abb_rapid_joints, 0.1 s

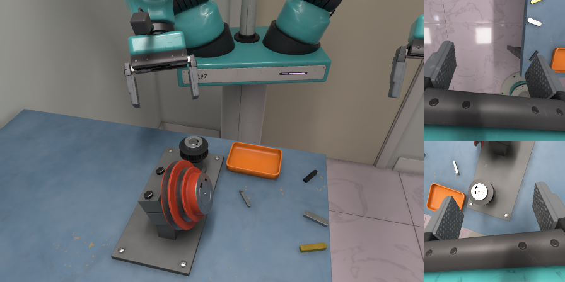R joints -3 20 123 63 -11 102, 547 -240 173, 66 12 -74, 13 -99 -4, 94. L joints -13 27 116 -57 18 -148, 661 159 231, 49 -15 -86, -44 -90 -9, 94. Camera 1033 -188 484, -75 5 -66, 6 100 0
T_ROB_R: MoveAbsJ [-2.6,20.0,123.4,63.2,-11.3,101.6], vmax, fine, tool0;
T_ROB_R: g_MoveTo 94.0;
T_ROB_L: MoveAbsJ [-12.6,27.0,115.6,-57.2,17.8,-147.8], vmax, fine, tool0;
T_ROB_L: g_MoveTo 94.0;

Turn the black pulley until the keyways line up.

T_ROB_R: MoveAbsJ [-4.2,22.9,121.3,75.0,-17.2,99.1], vmax, fine, tool0;
